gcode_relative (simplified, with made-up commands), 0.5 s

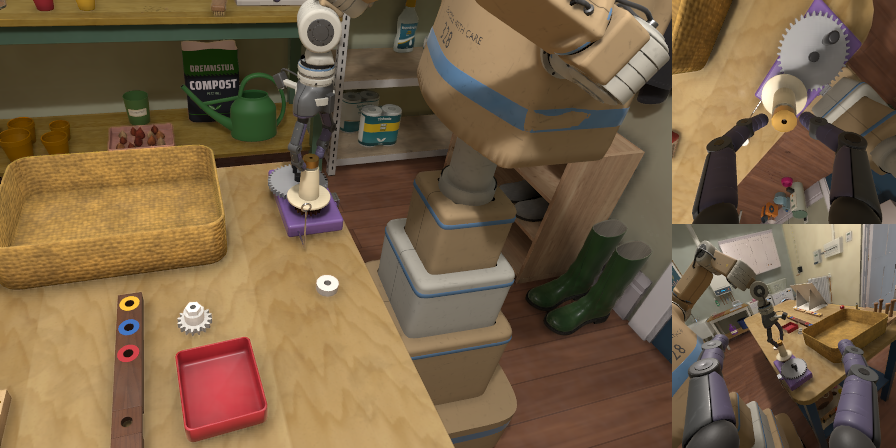R 324 -291 345, 38 92 -7, 86 -38 -33, 126, tips 0 -74 146, 0 74 147. L 385 60 151, 0 1 -100, -75 -66 -1, 36, tips 0 27 146, 0 -26 147. Base. Camera 570 816 637, -24 -74 -63, -97 24 8

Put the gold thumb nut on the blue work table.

T2 G91 G1 X0.0 Y0.0 Z0.0 A0.0 B0.0 C0.0 S20.1
T2 M100 (thumb) 0.0 -7.0 0.1
T2 M100 (index) 0.0 9.2 0.1
